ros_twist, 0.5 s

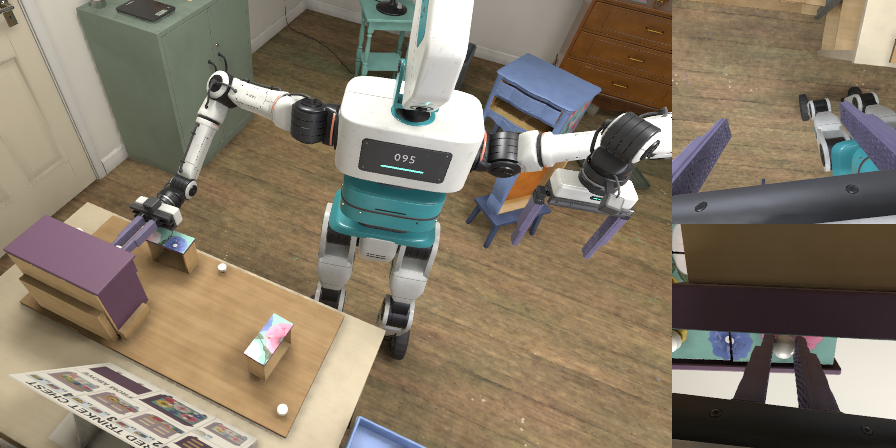R 359 -650 189, 97 -24 2, 24 96 11, 23. L 339 300 467, 0 0 -100, 0 -100 0, 128. Base. Camera 944 -82 1106, -65 -4 -75, -16 98 8

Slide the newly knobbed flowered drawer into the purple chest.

right_twist: {linear: {x: 0.000, y: 0.000, z: 0.000}, angular: {x: 0.00, y: 0.00, z: 0.00}}
right_gripper: {position: 0.044}
left_twist: {linear: {x: 0.000, y: 0.000, z: 0.000}, angular: {x: 0.00, y: 0.00, z: 0.00}}
left_gripper: {position: 0.128}
cmd_vel: {linear: {x: 0.000, y: 0.000}, angular: {z: 0.000}}
